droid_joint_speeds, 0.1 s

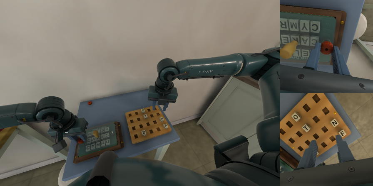R joints 105 54 -103 128 -88 86 -82, 367 -201 142, 7 -4 -100, -43 -90 1, 40. L joints 99 49 -112 124 -94 74 67, 363 178 64, 1 0 -100, 13 99 0, 25. Torso joints 377. Base. Camera 110 -25 494, 72 -22 -65, -29 -96 0

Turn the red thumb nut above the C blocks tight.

[0.00, 0.00, 0.00, -0.01, 0.01, 0.00, 0.00, 0.64, -0.02, 0.04, 0.03, -0.02, 0.02, 0.01, -2.20, 1.00, -0.002, 0.000, 0.000, 0.00]
